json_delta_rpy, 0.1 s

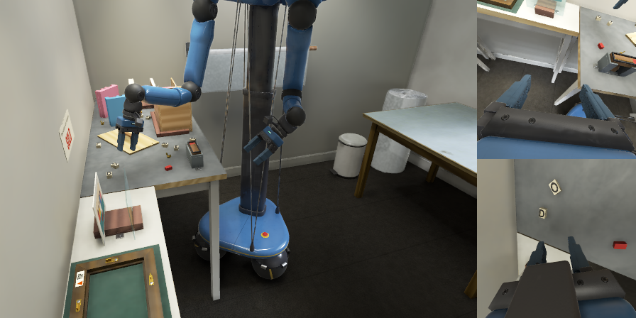R 556 -354 129, 28 -13 -95, -87 39 -31, 44. L 429 144 138, 48 -60 -64, -77 -64 3, 94. Base. Camera 1463 451 717, -82 -29 -49, -35 94 2

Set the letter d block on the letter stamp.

{"right": {"position": {"x": 4.0, "y": -3.8, "z": -2.2}, "rotation": {"roll": -0.8, "pitch": 1.0, "yaw": 4.1}}}
